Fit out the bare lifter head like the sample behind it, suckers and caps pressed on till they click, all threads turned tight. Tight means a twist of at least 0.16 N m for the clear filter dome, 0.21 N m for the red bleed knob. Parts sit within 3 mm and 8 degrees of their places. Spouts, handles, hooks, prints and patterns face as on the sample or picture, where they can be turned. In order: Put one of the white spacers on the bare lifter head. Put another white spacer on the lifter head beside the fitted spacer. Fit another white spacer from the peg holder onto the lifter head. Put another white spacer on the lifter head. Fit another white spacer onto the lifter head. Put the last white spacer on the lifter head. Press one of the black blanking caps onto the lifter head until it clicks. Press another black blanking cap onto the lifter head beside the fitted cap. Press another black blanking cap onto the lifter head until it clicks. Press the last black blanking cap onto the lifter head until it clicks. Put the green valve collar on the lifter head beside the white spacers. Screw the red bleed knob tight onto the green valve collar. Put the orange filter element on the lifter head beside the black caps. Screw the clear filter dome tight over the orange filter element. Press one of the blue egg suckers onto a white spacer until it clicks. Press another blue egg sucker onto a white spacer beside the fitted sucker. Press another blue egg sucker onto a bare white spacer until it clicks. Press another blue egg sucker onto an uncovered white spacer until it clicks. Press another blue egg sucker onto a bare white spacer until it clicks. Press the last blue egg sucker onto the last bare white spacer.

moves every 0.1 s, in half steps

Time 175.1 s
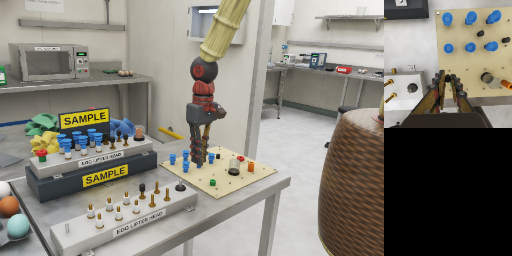C518 R510592470501600501576499566013e558432445

R443480406
R443480406
R443482406
R441482406
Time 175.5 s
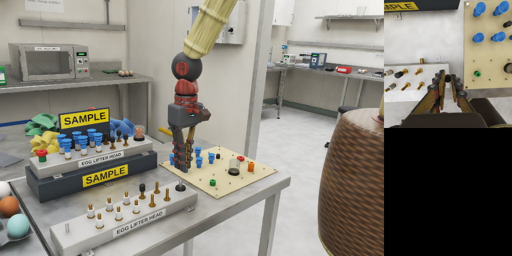C518 R497588450500600501576499565013e552431433

R441482406
R443482408
R449486414
R457496428
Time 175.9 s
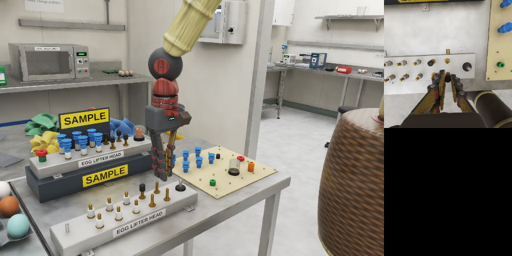C518 R485585430500600501576499566013e548432421

R468506445
R481514465
R493514484
R500506496
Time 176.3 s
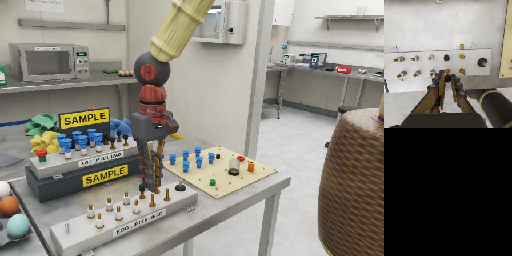C518 R480588422500600500576500565013e544436416

hold
hold
hold
R502506498
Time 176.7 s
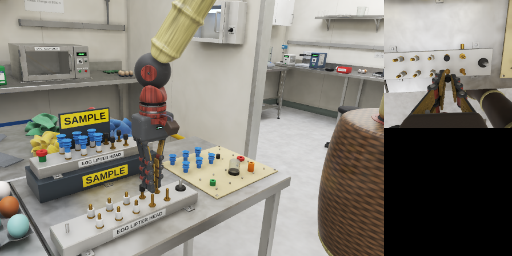C518 R480588422500600500576500565013e544436416

R502514498
R502518500
R502514500
R504512500
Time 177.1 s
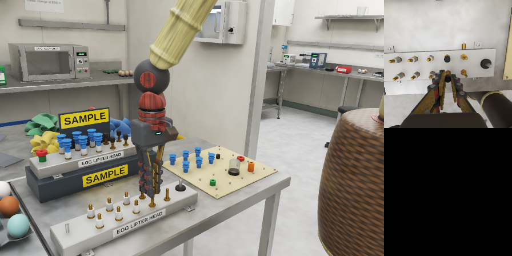C518 R479592422500600500576500565013e543439416

R504510498
R504514498
R504518500
R504522500
